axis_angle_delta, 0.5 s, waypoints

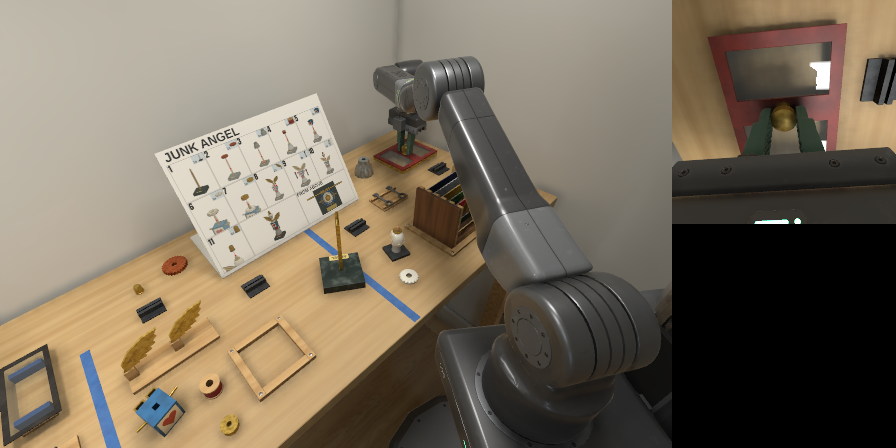R 89 -764 889, 0 0 -100, -59 81 0, 25. Base. Camera 339 221 1454, -1 -76 -65, -100 7 -7

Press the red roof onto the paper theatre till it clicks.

position: -0.3 4.6 9.8; rotation: -0.98 0.21 -0.06 0.1; gripper: 0.0
base: 0.0 0.0 0.0
